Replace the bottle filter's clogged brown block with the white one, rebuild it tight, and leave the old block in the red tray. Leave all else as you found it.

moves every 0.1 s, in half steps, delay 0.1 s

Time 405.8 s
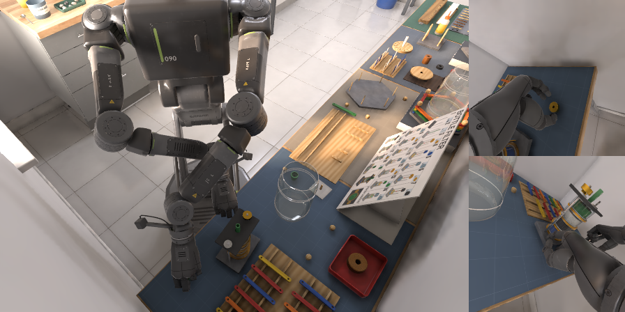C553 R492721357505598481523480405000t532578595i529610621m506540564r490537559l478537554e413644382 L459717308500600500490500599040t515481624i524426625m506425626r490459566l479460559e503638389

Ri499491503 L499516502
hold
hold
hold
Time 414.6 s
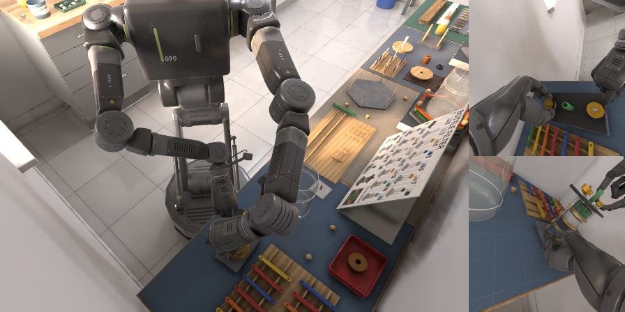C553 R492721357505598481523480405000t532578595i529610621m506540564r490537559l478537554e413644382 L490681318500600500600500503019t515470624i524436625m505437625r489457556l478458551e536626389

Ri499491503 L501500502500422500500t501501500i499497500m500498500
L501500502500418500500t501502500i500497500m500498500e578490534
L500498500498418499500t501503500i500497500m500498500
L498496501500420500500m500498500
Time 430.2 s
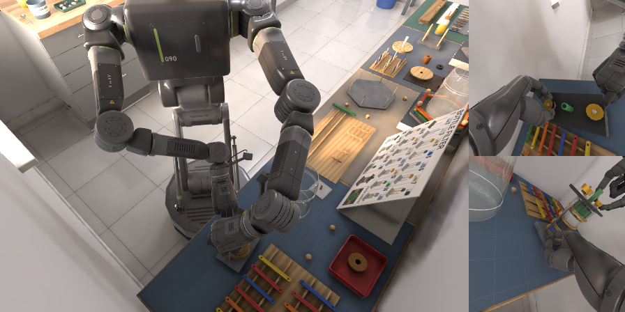C553 R492721357505598481523480405000t532578595i529609621m506540564r490537559l478537554e413644382 L491681319499600499600501502018t515470624i524437625m506437625r489457556l478458550e536627389

Ri500492503 Lt500489497i499505499m500505498
Lt500496499i500502499m500502499
Ri500493503 L499498502500494500500t500501500i500499500m500499500
L500498500501464498500t500501500i500499500m500499500
L499498502500432500500t500502500i500498500m500498500
Ri499492503 L501498504500414500500t500502500i500497500m500497500e587496538
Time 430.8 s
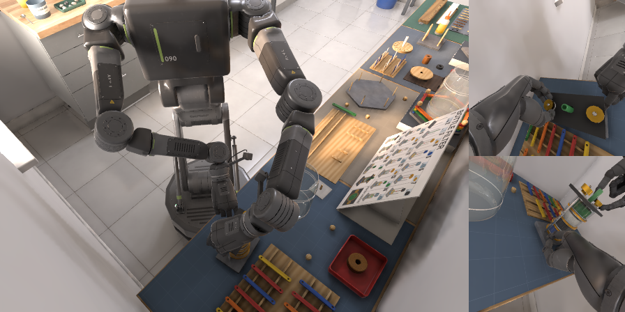C553 R492721357505598481523480405000t532578595i529610621m506540564r490537559l478537554e413644382 L491681318501600500597499524022t514472624i524435625m506435625r489457556l478458550e543628393

L499498504499414502500t500503500i500497500m500497500
L498498501499420502500t500502500
Ri499492503 L496498501499422502500
L498496499499422502500t501501500r500501502l500501501
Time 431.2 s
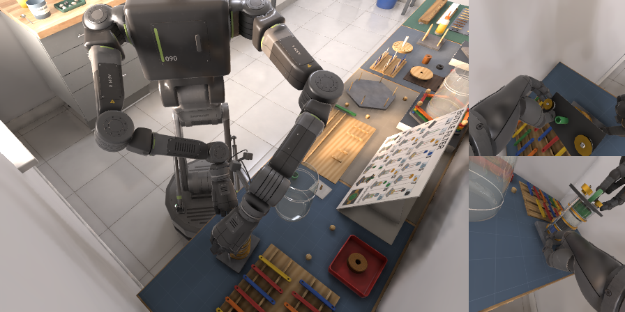C553 R492721357505598481523480405000t532578595i529611621m506540564r490537559l478537554e413644382 L492682319500600500574500568027t514474624i524432625m506432625r489457556l478458550e554624398

Ri499493502 L498498501500422500500i500499500m500499500r500502506l501502505
Ri499491502 L498498501500420500500r500502504l501503505
L498498501500412500500l501502506
L498496499500402500500r501502504
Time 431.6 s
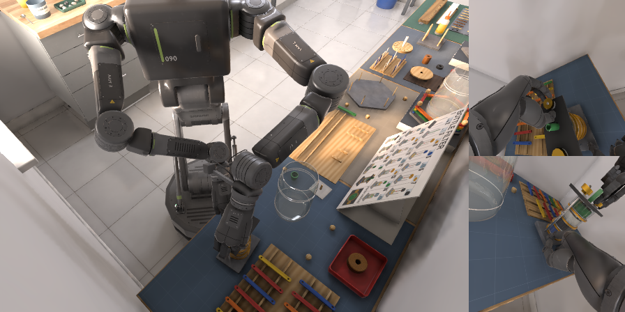C553 R492721357505598481523480405000t532578595i529611621m506540564r490537559l478537554e413644382 L491681319500600500528500596028t515475624i524431625m506431625r490459560l478461555e554622397

L498498499500394500500
L496498499500388500500l501500502
Ri499491503 L498498499500386500500r500500502
L498498499501386498500e395508465
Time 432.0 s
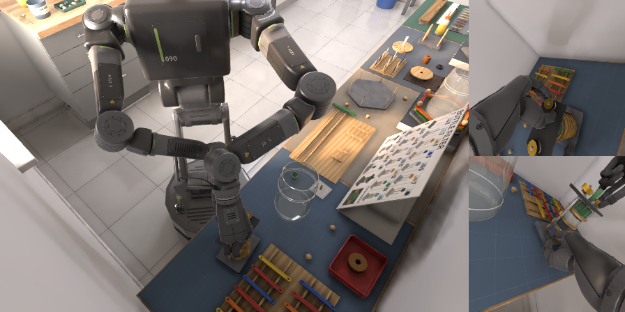C553 R492721357505598481523480405000t532578595i529610621m506540564r490537559l478537554e413644382 L491681319499600500457500590029t515475624i524431625m506431625r491461564l479461558e540626391

L499498502501384498500l500500501
Ri499490504 L497498503501398498500r500499501
L498500506502436501500
hold
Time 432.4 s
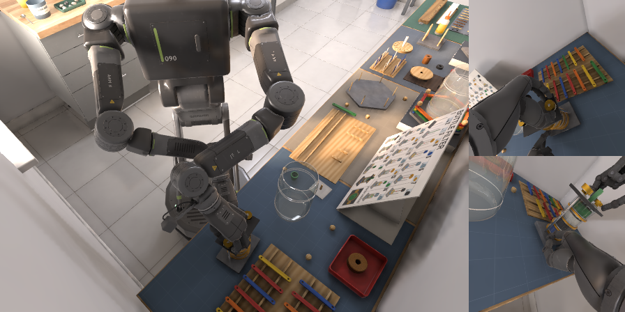C553 R492721357505598481523480405000t532578595i529610621m506540564r490537559l478537554e413644382 L491681319500600499408500539029t515475624i524431625m506431625r491460565l479461559e521627386

L501498502500496500500
hold
hold
hold
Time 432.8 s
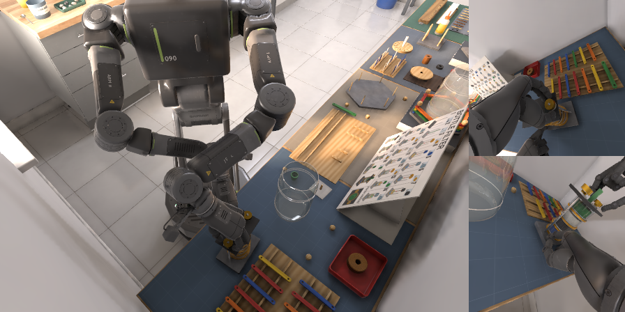C553 R492721357505598481523480405000t532578595i529610622m506540564r490537559l478537554e413644382 L491681319500600499406500535029t515475624i524431625m506431625r491460566l479461560e521627386

hold
Lt500497500i500503500m501503500
Ri499491503 Lt500496500i500504500m501504500
L499498502500502500500i500504500m500504500
L499498502500510500500t500497500i500504500m500504500
L500498500500546500500t500499500i500501500m500501500
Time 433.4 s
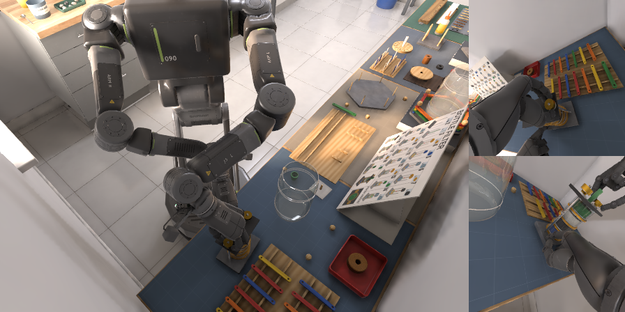C553 R492721357505598481523480405000t532578595i529610622m506540564r490537559l478537554e413644382 L491681319500600499407500536022t515472624i524434625m506435625r491460566l479461560e522627386

L500500500500584500500t500495499i499503499m500502499r499500498l500499498e587490515
Ri499491502 L501500502500608500500t501493499i499503499r499500497l501500497
L501498504500612500500t500492498i499503499m500503499
L501498502500614500500t500491497i500504498m500504498r500500497l501500497e598488537
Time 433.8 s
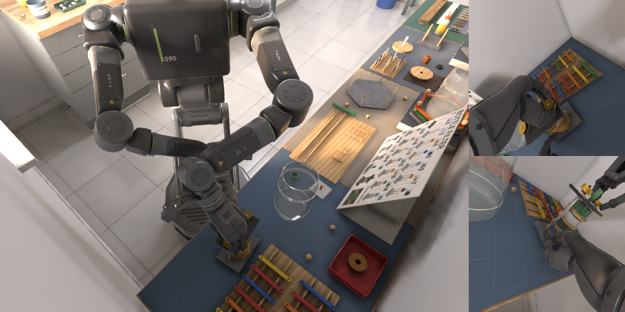C553 R492721357505598481523480405000t532578595i529610621m506540564r490537559l478537554e413644382 L491681319500600500441500581020t516470624i523435625m506436625r490460563l479461557e540625391

L499500502500612500500t500490497i499506498m500505498r500500497
Ri499490503 L499498502500606500500t499489496i499507498m500506497l500500498
L498498501500600500500t500487496r500499497l500500498e549482526
Ri499489503 L498498501499592502500l500500498
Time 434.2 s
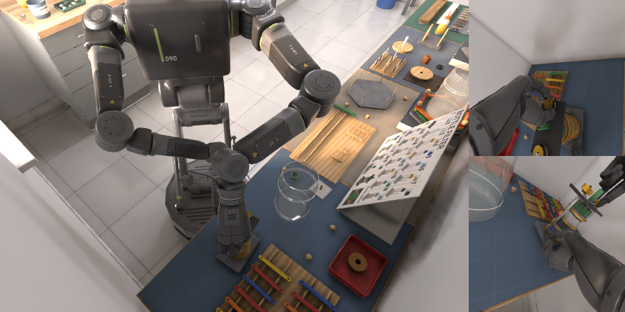C553 R492721357505598481523480405000t532578595i529610621m506540564r490537559l478537554e413644382 L491682319501600500513500599019t516469623i524435625m506436624r490460560l479461555e553623397

L498498501499582502500t500488497i499508498m500507498r500499497l500499498
Ri499489504 L499498502499578502500l500499498
Ri499490504 L498498501500578500500
L498498501500578500500r500499499l500499499
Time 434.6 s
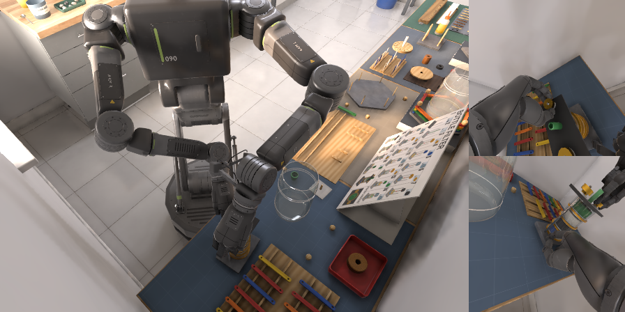C553 R492721357505598481523480405000t532578595i529609621m506540564r490537559l478537554e413644382 L491681319500600500569500573018t515469624i524435625m507435625r490459557l478460552e555623398

L498498501500580500500
Ri499490503 L498498501500582500500
L499498502500588500500i499507498r500499499l500499499
L497498503500580500500
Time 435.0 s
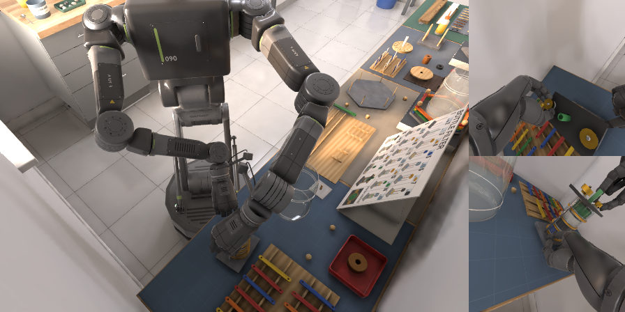C553 R492721357505598481523480405000t532578595i529609622m506540564r490537559l478537554e413644382 L492681318500600500595500532018t515469624i524436625m506435625r490458557l478459552e543627392

Ri499491503 L497496503498550499500
hold
hold
hold
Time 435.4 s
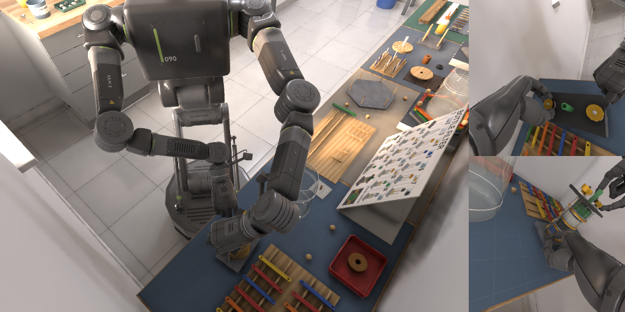C553 R492721357505598481523480405000t532578595i529609622m506540564r490537559l478537554e413644382 L491681319500600500600500502018t515469624i524436625m506436625r490457556l478458551e536627389

Lt501489497i499505499
L499498502500492500500t500495499i500502500m500503499
L499498502500464500500t500501500i500499500m500499500
Ri500491502 L501498502500432500500t500501500
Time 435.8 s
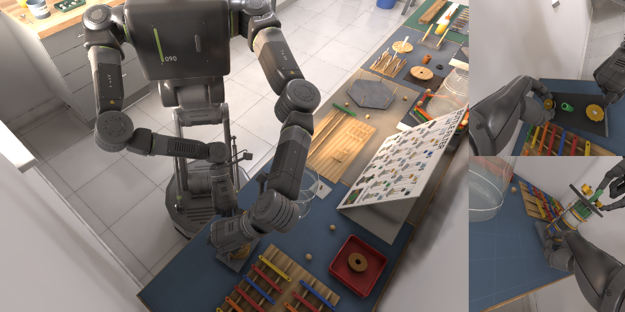C553 R492721357505598481523480405000t532578595i529610622m506540564r490537559l478537554e413644382 L491681319500600500600500507019t514470624i524435625m507435625r490457556l478458551e539627391

L501498504500416500500t501502500i500498500m500498500e583494537
L499498502499418502500t501502500i500498500m500498500
L498498501499420502500t500502500i500498500
Ri499490503 L498500501499420502500
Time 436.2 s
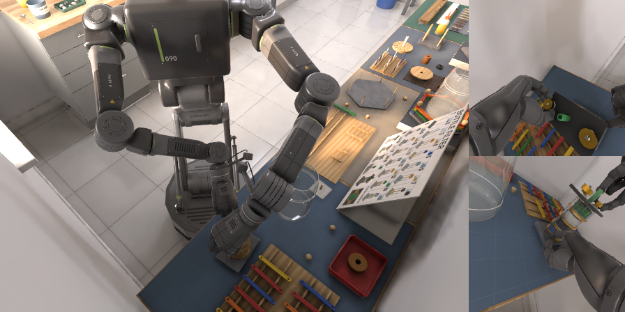C553 R492721357505598481523480405000t532578595i529609621m506540564r490537559l478537554e413644382 L492681319500600500582500557024t515472624i524433625m507432625r490457556l478458551e553625397

L498498501500422500500t500502500
L498498501500422500500t500502500m500499500r500503503l500501501
L498496501500418500500r500502506l501503503
L496498499500412500500l501502505
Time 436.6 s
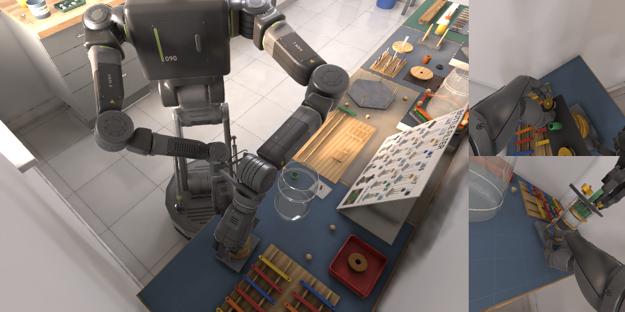C553 R492721357505598481523480405000t532578595i529609621m506540564r490537559l478537554e413644382 L492682319500600500542500591027t515474624i524432625m507432625r490459557l478459551e555622397

Ri499490504 L496496499500404500500t500501500i500499500r500500504l501501503
L498498499500396500500l500500502
L498498499500390500500r500500502l500500502
Ri499491503 L498498499500384500500r500500502
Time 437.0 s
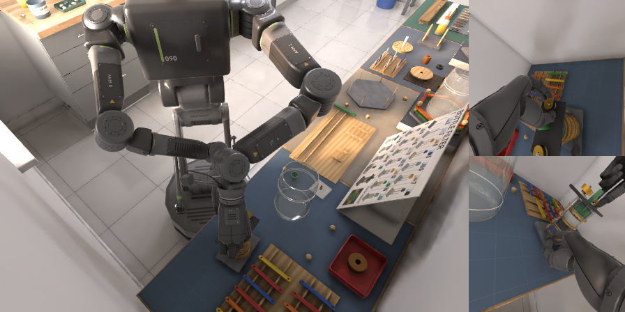C553 R492721357505598481523480405000t532578595i529609622m506540564r490537559l478537554e413644382 L491681319499600500477500597028t514475624i524431625m507431625r490460562l478461555e545624392

L498498499500384500500r500500502e394510463
L499498502501386498500r500500502l500500502
L499498504501400498500r500500502
L498500506502438499500
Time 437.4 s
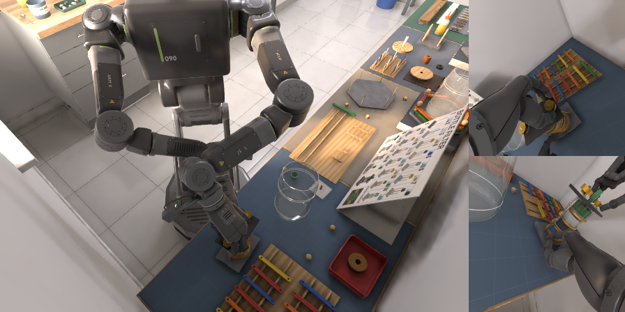C553 R492721357505598481523480405000t532578595i529609622m506540564r490537559l478537554e413644382 L491681318500600499411500546029t514475624i524431625m507431625r490460565l478461558e525626387

L499500504l501500501
L501498502500496500500l501500501
hold
Ri498492502 L499498502500500500500
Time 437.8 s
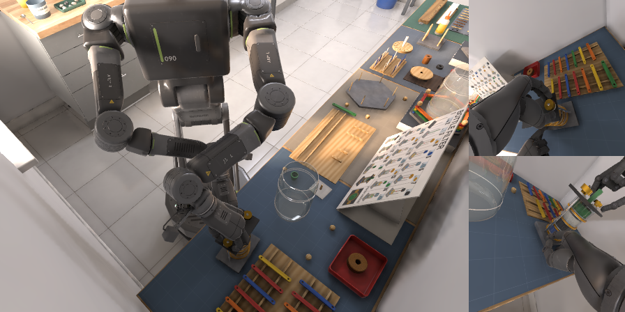C553 R492721357505598481523480405000t532578595i529609622m506540564r490537559l478537554e413644382 L491681319500600499407500536029t514475624i524431625m507431625r490460566l479461559e521627386

hold
Lm500501500
Lt501496500i500504500m500505500
hold
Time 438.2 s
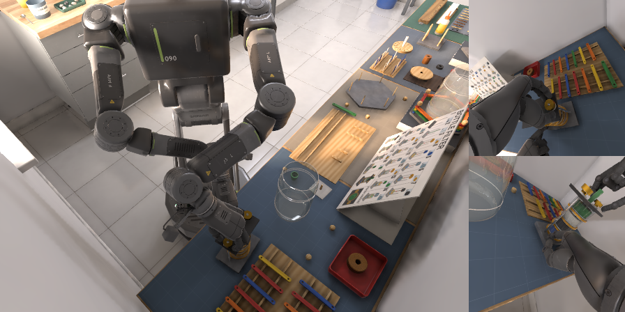C553 R492721357505598481523480405000t532578595i529610621m506540564r490537559l478537554e413644382 L491681319500600500407500536029t514475624i524431625m507432625r490460566l479461559e521627386

Ri499492503 L500498500500502500500i500504500m500505500
L500498500500504500500t500497500i500503500
L502498501500532500500i499501499
L500500500500574500500t501491498i499504499m499504498r500500497l500500498e577492513
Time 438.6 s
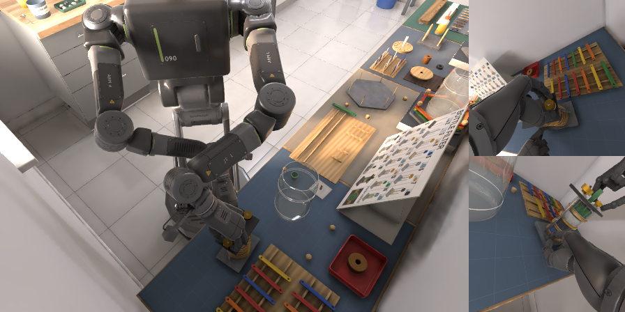C553 R492721357505598481523480405000t532578595i529610621m506540564r490537559l478537554e413644382 L491681319500600500408500538021t515472624i524435625m507436625r490460566l479461559e523627387

L501500502500604500500t501486496i499505498m499506497
L501498504500612500500i499506499l501500497
L501498502500612500500t501486495m500506497r500500497e598488535
L499500502500614500500t500487496i499507498l501499498
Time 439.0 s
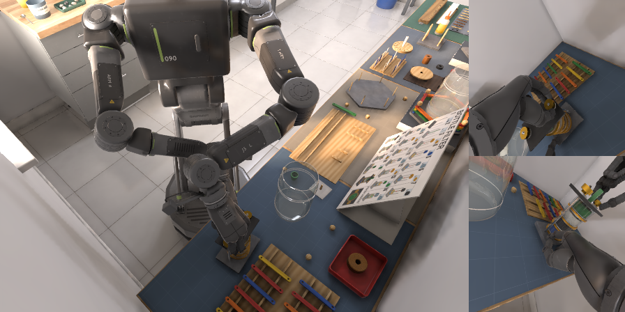C553 R492721357505598481523480405000t532578595i528610621m506540564r490537559l478537554e413644382 L491681319500600500453500588018t516470624i524435625m506437625r490460563l479461557e543625392

L499498502500610500500t499486496i499509498m500508498r500500497l500500498
L499498502499602502500r500500497l500500498e555484527
Ri500491503 L499500502501592502500l500500498
L499500502499584502500r500500497l500499498e520486510
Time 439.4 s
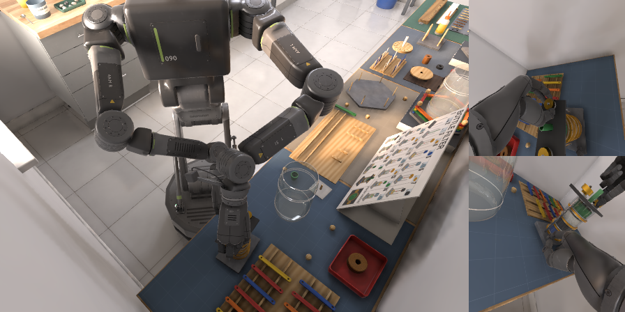C553 R492721357505598481523480405000t532578595i528610621m506540564r490537559l478537554e413644382 L491681319500600500524500597018t516469624i524436625m506437625r491460560l479460554e554622397

L499500502500578500500
L499500502500578500500
L498500501502576501500m500509496r499499499l500499498
L497500503502578501500
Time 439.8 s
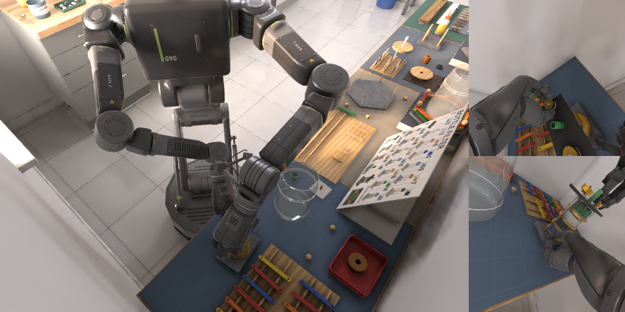C553 R492721357505598481523480405000t532578595i529610621m506540564r490537559l478537554e413644382 L491681318500600499571500571018t515469624i524436625m506437625r491460558l479459552e554623397

L499498504502582501500
L499500502500586500500r500499499
L499500502500586500500
L497498503500560500500
